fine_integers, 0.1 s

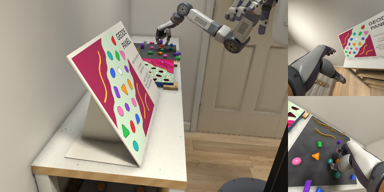R 215 -751 911, 3 -3 -100, 70 -71 4, 18, tips 15 24 125, 15 69 126, 6 44 74, -10 40 66, -22 39 60. L 381 22 1162, 35 0 -94, -94 -2 -35, 96, tips 15 12 123, 21 -106 124, 4 -106 125, -13 -107 122, -28 -104 102. Base. Camera 832 470 1257, -34 -82 -45, -93 37 2
21547,-75053,91119,28728,11851,231,1792,1506,2366,12479,1541,6935,12572,608,4380,7421,-981,4006,6606,-2157,3920,5985,38111,2220,116237,-20506,20089,-3616,9600,1503,1198,12309,2110,-10565,12424,398,-10618,12530,-1255,-10691,12154,-2815,-10437,10222,0,0,0

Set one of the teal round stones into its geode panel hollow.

21545,-75054,90119,28725,11842,214,1813,1519,2342,12482,1526,6957,12571,595,4379,7362,-985,4009,6524,-2139,3921,5997,38136,2194,116231,-20505,20088,-3614,9600,1502,1196,12309,2112,-10564,12424,399,-10618,12530,-1257,-10691,12154,-2817,-10436,10223,3,-2,-5
